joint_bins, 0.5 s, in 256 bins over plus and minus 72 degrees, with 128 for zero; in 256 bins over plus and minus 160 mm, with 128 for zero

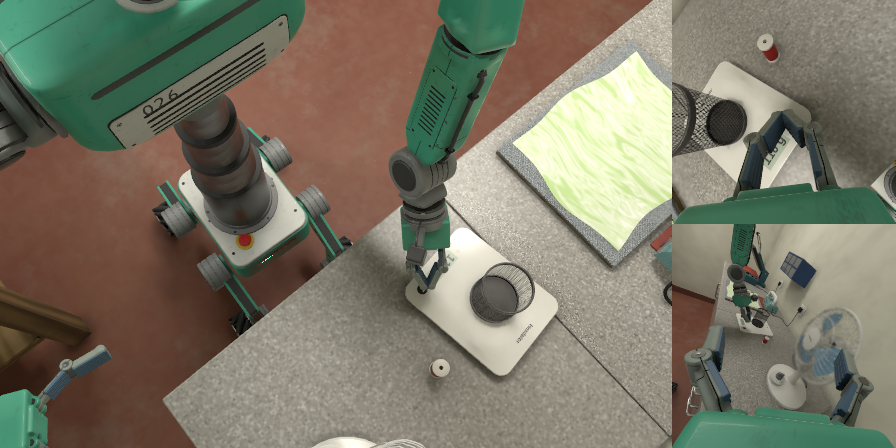R joints 152 14 -34 120 78 -98 7, 433 -324 1197, 36 93 -7, 88 -32 35, 116. L joints 133 1 20 122 11 24 139, 515 118 943, 55 -27 -79, -57 -81 -12, 0. Torso joints 344. Camera 598 -127 1917, -25 18 -95, 60 80 0

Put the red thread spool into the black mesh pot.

128 128 128 128 128 128 128 255 138 124 128 118 138 109 129 86 128
